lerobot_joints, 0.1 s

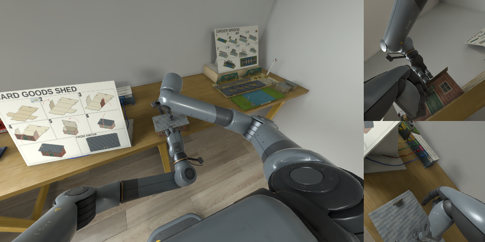R joints 45 46 -42 112 43 -88 42, 590 -124 82, -11 -13 -99, 96 25 -14, 39, tips 16 8 124, 27 84 125, 6 44 75, -13 40 66. L joints 46 12 -94 83 -57 -97 110, 505 -125 45, 93 0 -38, -38 0 -93, 0, tips 24 -44 81, 23 -46 123, 6 -44 75, -13 -40 67. Torso joints 563. Base. Head -21 46. Camera 125 -29 519, 65 -25 -72, -36 -93 0
{"right_j1.pos": 45.2, "right_j2.pos": 45.5, "right_j3.pos": -42.4, "right_j4.pos": 112.0, "right_j5.pos": 42.6, "right_j6.pos": -88.3, "right_j7.pos": 41.5, "right_grip.pos": 40, "right_thumb_x.pos": 16.3, "right_thumb_y.pos": 8.5, "right_thumb_z.pos": 123.7, "right_index_x.pos": 26.9, "right_index_y.pos": 83.8, "right_index_z.pos": 125.2, "right_middle_x.pos": 5.6, "right_middle_y.pos": 43.9, "right_middle_z.pos": 74.9, "right_ring_x.pos": -13.1, "right_ring_y.pos": 40.2, "right_ring_z.pos": 66.1, "left_j1.pos": 46.3, "left_j2.pos": 11.7, "left_j3.pos": -93.7, "left_j4.pos": 83.3, "left_j5.pos": -57.2, "left_j6.pos": -96.7, "left_j7.pos": 110.0, "left_grip.pos": 0, "left_thumb_x.pos": 23.8, "left_thumb_y.pos": -44.3, "left_thumb_z.pos": 80.6, "left_index_x.pos": 23.4, "left_index_y.pos": -46.2, "left_index_z.pos": 123.1, "left_middle_x.pos": 5.6, "left_middle_y.pos": -44.3, "left_middle_z.pos": 74.9, "left_ring_x.pos": -13.1, "left_ring_y.pos": -40.4, "left_ring_z.pos": 66.7, "t1.pos": 563.1, "forward.pos": 0.0, "left.pos": 0.0, "turn_left.pos": 0.0, "pan.pos": -21.1, "tilt.pos": 46.0}

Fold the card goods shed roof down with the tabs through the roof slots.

{"right_j1.pos": 43.9, "right_j2.pos": 46.2, "right_j3.pos": -43.1, "right_j4.pos": 113.6, "right_j5.pos": 39.6, "right_j6.pos": -86.7, "right_j7.pos": 42.4, "right_grip.pos": 41, "right_thumb_x.pos": 16.5, "right_thumb_y.pos": 7.9, "right_thumb_z.pos": 123.7, "right_index_x.pos": 26.9, "right_index_y.pos": 84.2, "right_index_z.pos": 125.2, "right_middle_x.pos": 5.6, "right_middle_y.pos": 43.9, "right_middle_z.pos": 75.3, "right_ring_x.pos": -13.1, "right_ring_y.pos": 40.2, "right_ring_z.pos": 67.0, "left_j1.pos": 46.0, "left_j2.pos": 11.7, "left_j3.pos": -93.9, "left_j4.pos": 83.6, "left_j5.pos": -57.4, "left_j6.pos": -97.0, "left_j7.pos": 109.8, "left_grip.pos": 0, "left_thumb_x.pos": 23.8, "left_thumb_y.pos": -43.8, "left_thumb_z.pos": 79.9, "left_index_x.pos": 23.4, "left_index_y.pos": -46.9, "left_index_z.pos": 123.3, "left_middle_x.pos": 5.6, "left_middle_y.pos": -44.3, "left_middle_z.pos": 74.9, "left_ring_x.pos": -13.1, "left_ring_y.pos": -40.1, "left_ring_z.pos": 66.8, "t1.pos": 563.0, "forward.pos": 0.0, "left.pos": 0.0, "turn_left.pos": 0.0, "pan.pos": -20.9, "tilt.pos": 46.0}
